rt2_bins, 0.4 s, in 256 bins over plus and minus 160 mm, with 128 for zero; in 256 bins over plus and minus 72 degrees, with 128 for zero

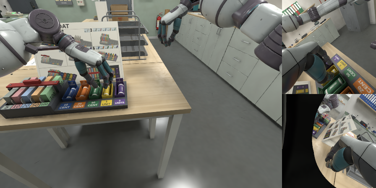R 927 -234 173, -1 0 -100, 0 100 0, 0, tips 21 52 153, 30 67 155, 6 67 154. L 706 106 84, -4 -16 -99, 23 96 -17, 27, tips 21 -34 153, 30 -82 154, 6 -82 154. Base. Head -7 39. Camera 266 -11 368, 78 -9 -62, -12 -99 0

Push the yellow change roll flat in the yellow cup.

0 128 128 128 128 128 128 254 128 128 128 128 128 128 128 128 128 133 106 120 127 128 119 198 128 128 128 128 128 128 128 128 128 128 128 128 128 128
